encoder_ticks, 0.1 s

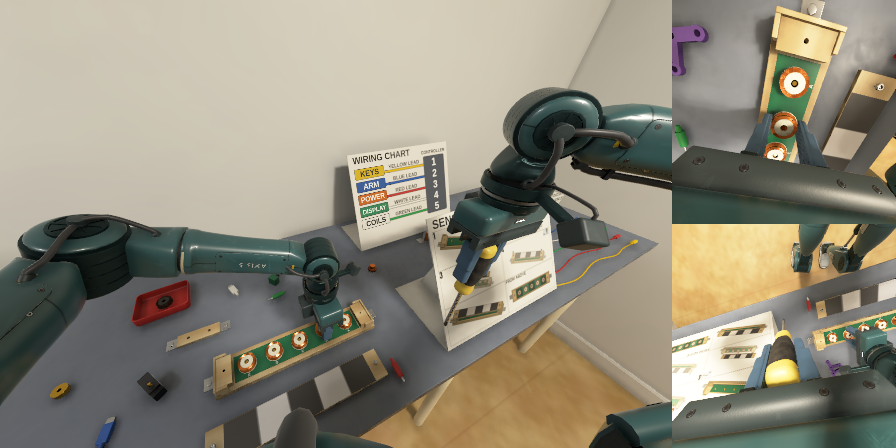R joints 127 66 -105 127 -67 96 -132, 330 -252 266, 1 1 -100, -23 97 1, 29. L joints 88 9 -107 92 -92 73 11, 409 -23 36, 0 0 -100, -96 -29 0, 34. Torso joints 422. Base. Head -8 34. Camera 117 -12 518, 82 -11 -56, -14 -99 0
3497,2799,858,3497,1291,3140,543,29,3055,2152,830,3100,999,2877,2169,34,422,0,0,2048,1958,2439

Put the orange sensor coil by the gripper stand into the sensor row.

3497,2799,858,3497,1291,3140,543,0,3046,2150,824,3094,991,2869,2168,0,422,0,0,2048,1959,2438
